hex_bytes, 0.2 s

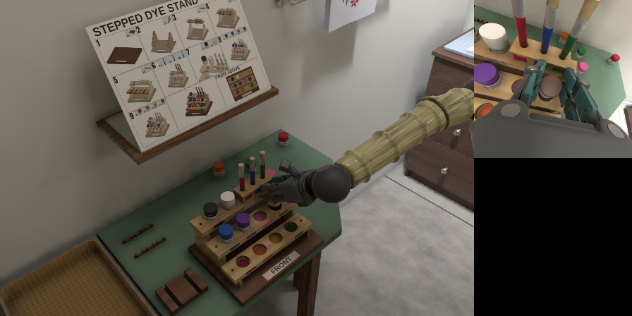R 65 817 866, -51 61 60, 76 0 65, 36. Base. Camera 976, -3 63 77, 100 4 0

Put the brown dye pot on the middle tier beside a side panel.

7B07FC8217EA7FF812B8D800800800
